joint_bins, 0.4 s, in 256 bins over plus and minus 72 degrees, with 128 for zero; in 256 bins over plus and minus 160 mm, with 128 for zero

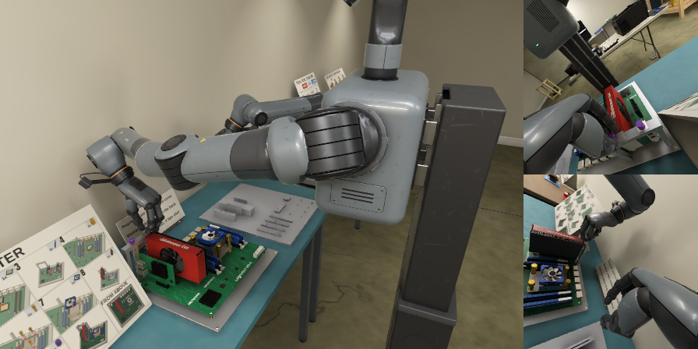R joints 27 71 -39 124 63 -52 12, 533 -185 209, 0 0 -100, 74 67 0, 7, tips 16 30 124, 25 63 125, 6 44 74, -13 40 67. L joints 72 15 -59 36 92 -112 -138, 591 109 153, 0 1 -100, 99 13 0, 9, tips 16 -33 124, 24 -58 125, 6 -59 125, -13 -42 57. Torso joints 777. Base. Camera -32 741 702, 37 -83 -43, -91 -41 0

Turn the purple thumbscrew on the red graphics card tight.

128 128 128 128 128 128 128 20 128 128 128 128 128 128 128 128 128 128 128 128 109 156 141 171 142 157 199 55 128 131 128 129 124 128 128 123 128 128 129 134 128 128 128 128
